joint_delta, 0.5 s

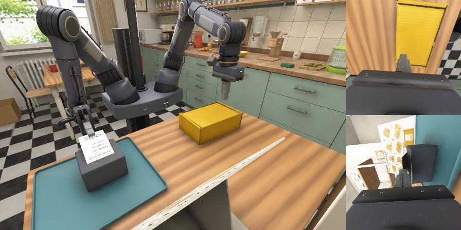R joints 23 39 -38 135 -49 -97 94, 428 -391 104, 100 0 -5, -5 0 -100, 0. L joints -32 46 -25 67 -2 73 -82, 570 88 162, 4 0 -100, -100 9 -4, 0. Torso joints 513. Base. Camera 947 -424 419, -72 50 -49, 58 81 -2

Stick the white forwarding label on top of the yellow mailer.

R373407520596599578458501 L500501500499500501500501 B500500500
